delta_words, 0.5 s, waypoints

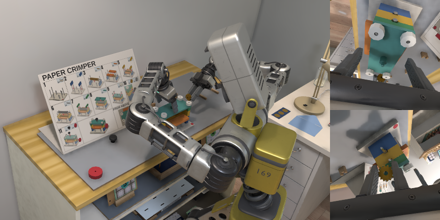R 212 903 1445, -52 60 -61, 55 -31 -77, 27. L 100 869 1315, 30 91 28, -71 1 71, 86. Base. Camera 1016, 6 56 82, 99 -10 0

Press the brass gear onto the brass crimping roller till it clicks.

R right 19 down 47 away 1 tipaway 7 ccw 6 tipleft 17 close 27 L right 0 B500500500
